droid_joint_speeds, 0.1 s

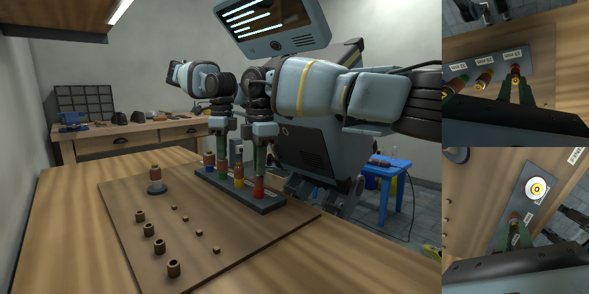R joints 140 18 -99 113 -75 81 143, 401 -23 110, 0 -1 -100, -77 -63 1, 16. L joints 123 39 -81 125 97 -97 -119, 400 139 110, 0 0 -100, 43 90 0, 16. Torso joints 350. Base. Camera 780 526 308, -55 -80 -25, -82 57 -3

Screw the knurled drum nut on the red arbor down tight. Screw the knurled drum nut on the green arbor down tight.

[0.05, 0.03, -0.06, 0.04, 0.00, -0.10, 1.03, 0.75, -0.05, -0.01, 0.05, 0.01, -0.03, -0.04, -2.07, 0.91, 0.002, 0.000, 0.000, 0.00]
